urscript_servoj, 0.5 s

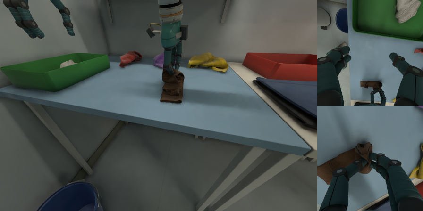R joints 123 61 -111 105 -97 68 -60, 540 -217 60, 21 -22 -95, 64 -71 31, 2, tips 0 -14 145, 12 5 147, -12 4 148. L joints 112 40 -66 56 -92 99 10, 640 126 176, 1 0 -100, 87 -50 0, 90, tips 0 54 145, 12 -53 147, -12 -53 147. Torso joints 411. Base. Head -20 35. Camera 182 -30 176, 77 -28 -58, -34 -94 0
servoj([2.1435, 1.0571, -1.9312, 1.8400, -1.6891, 1.1934, -1.0488]) # right
rq_move(251) # right
set_thumb([0.000, -0.014, 0.145]) # right
set_index([0.012, 0.005, 0.147]) # right
set_middle([-0.012, 0.004, 0.148]) # right
servoj([1.9497, 0.6950, -1.1542, 0.9700, -1.6027, 1.7277, 0.1826]) # left
rq_move(73) # left
set_thumb([0.000, 0.054, 0.145]) # left
set_index([0.012, -0.053, 0.147]) # left
set_middle([-0.012, -0.053, 0.147]) # left
set_torso([0.411])
set_base([0.000, 0.000, 0.0000])
set_head([-0.3492, 0.6188])

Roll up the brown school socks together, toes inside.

servoj([2.2148, 0.9588, -2.0287, 2.0276, -1.9549, 1.3065, -0.7753]) # right
rq_move(255) # right
set_thumb([0.000, -0.007, 0.143]) # right
set_index([0.012, -0.002, 0.144]) # right
set_middle([-0.012, -0.003, 0.145]) # right
servoj([1.9511, 0.6954, -1.1537, 0.9713, -1.6027, 1.7285, 0.1838]) # left
